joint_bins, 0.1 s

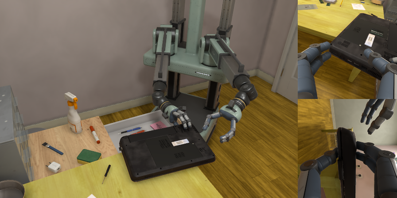R joints -21 80 225 95 -35 -100, 776 266 255, 55 83 -10, 5 8 100, 24, tips 0 -20 145, 12 22 146, -12 21 145. L joints 28 92 214 58 -54 26, 816 396 317, 86 -32 -41, -32 -94 5, 67, tips 0 42 145, 12 -41 146, -12 -42 147. Torso joints 373. Camera 1652 529 1000, -74 -38 -55, -46 89 1

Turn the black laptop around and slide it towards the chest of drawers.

128 128 128 128 128 128 19 128 128 128 128 128 128 128 128 128 126 128 129 125 127 152 135 128 128 128 128 128 128 128 128 128 128
